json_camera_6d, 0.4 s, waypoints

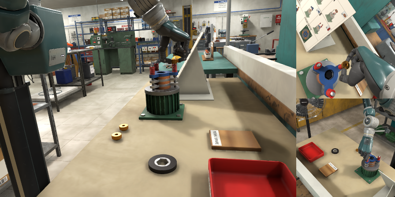R 89 -112 700, 5 96 28, 94 -15 32, 12, tips 18 28 107, 18 64 108, 6 45 63, -10 43 56, -22 41 51. Base. Camera 264, -7 -96 -28
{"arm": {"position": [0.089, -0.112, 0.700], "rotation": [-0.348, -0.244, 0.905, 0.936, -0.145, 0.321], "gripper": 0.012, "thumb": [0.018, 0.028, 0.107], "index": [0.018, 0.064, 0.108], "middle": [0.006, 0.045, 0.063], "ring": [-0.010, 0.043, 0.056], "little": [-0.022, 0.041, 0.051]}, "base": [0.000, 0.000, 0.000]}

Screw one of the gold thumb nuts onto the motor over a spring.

{"arm": {"position": [0.088, -0.112, 0.699], "rotation": [0.322, -0.280, 0.904, 0.945, 0.036, -0.326], "gripper": 0.008, "thumb": [0.017, 0.029, 0.105], "index": [0.019, 0.060, 0.106], "middle": [0.006, 0.045, 0.065], "ring": [-0.010, 0.042, 0.057], "little": [-0.022, 0.041, 0.052]}, "base": [0.000, 0.000, 0.000]}
